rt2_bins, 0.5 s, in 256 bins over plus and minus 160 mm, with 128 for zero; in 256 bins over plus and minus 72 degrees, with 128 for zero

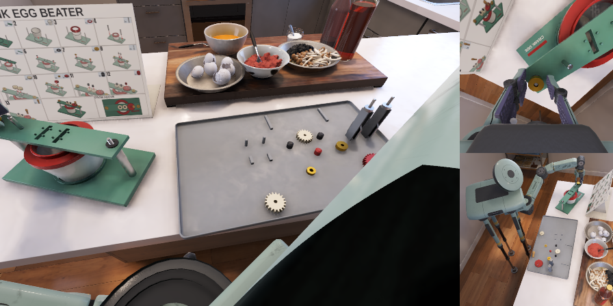R 786 121 150, 0 0 -100, -100 -1 0, 38. Base. Head -40 50. Camera 215 -49 422, 49 -41 -77, -64 -76 0

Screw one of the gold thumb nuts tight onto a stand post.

0 131 129 129 128 128 203 174 128 128 128 128 128
